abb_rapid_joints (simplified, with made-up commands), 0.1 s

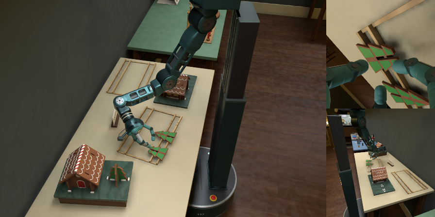R joints -26 26 56 67 -93 117, 325 312 71, -60 22 -76, 6 -94 -32, 40, tips 0 -28 152, 24 14 152, -25 14 152. Torso joints 812. Base. Camera 211 1376 1284, 3 -74 -68, -100 -4 0
MoveAbsJ [-26.5,25.8,56.4,67.1,-92.8,117.4], v10, fine, tool0;
g_MoveTo 39.9;
Set_thumb [0.0,-28.3,152.2];
Set_index [24.3,14.0,152.1];
Set_middle [-24.5,14.2,152.3];
Set_torso [812.3];
Set_base [0.0,0.0,0.0];

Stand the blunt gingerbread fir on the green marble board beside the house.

MoveAbsJ [-26.6,25.8,55.2,67.0,-92.2,116.3], v50, fine, tool0;
g_MoveTo 39.6;
Set_thumb [0.0,-28.4,152.2];
Set_index [24.4,14.2,152.1];
Set_middle [-24.6,14.3,152.2];
